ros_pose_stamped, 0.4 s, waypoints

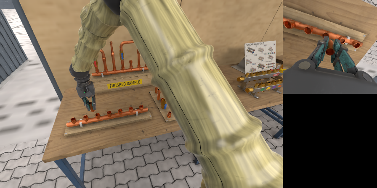R 756 127 138, 0 -1 -100, -3 100 -1, 18. Base. Head -14 37. Camera 134 -21 649, 78 -19 -60, -24 -97 0
pose: {position: {x: 0.7555, y: 0.1267, z: 0.1382}, orientation: {x: 0.015, y: -1.000, z: 0.004, w: 0.002}}
gripper: {position: 0.0182}
base: {forward: 0.0000, left: 0.0000, turn_left: 0.000}
head: {pan: -0.243, tilt: 0.644}

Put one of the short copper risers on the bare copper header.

pose: {position: {x: 0.7524, y: 0.2242, z: 0.1374}, orientation: {x: 0.016, y: -1.000, z: 0.001, w: 0.001}}
gripper: {position: 0.0005}
head: {pan: -0.242, tilt: 0.645}
